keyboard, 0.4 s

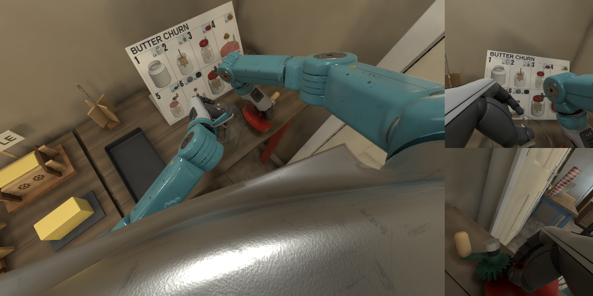R 149 606 432, 18 97 18, 74 -1 -68, 13, tips 16 38 122, 21 64 123, 4 69 125. L -17 454 340, 50 64 58, 76 0 -65, 16, tips 15 -25 125, 15 -68 126, 6 -44 75. Base. Camera 673, 0 91 41, 100 0 0

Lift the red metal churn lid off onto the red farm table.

R> a7 f4 s6 k1 e2 j2 z24 thumb -3 -33 8 index 1 11 4 middle 0 4 2
